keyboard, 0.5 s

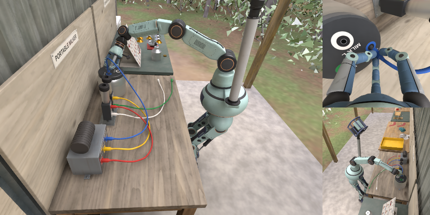R -295 579 1100, -35 75 -57, -58 -65 -50, 9, tips 0 -8 143, 14 8 146, -13 6 145. Base. Camera 1607, 5 63 78, 100 -8 0

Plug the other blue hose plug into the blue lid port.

> d3 r2 s1 x9 middle 1 1 0
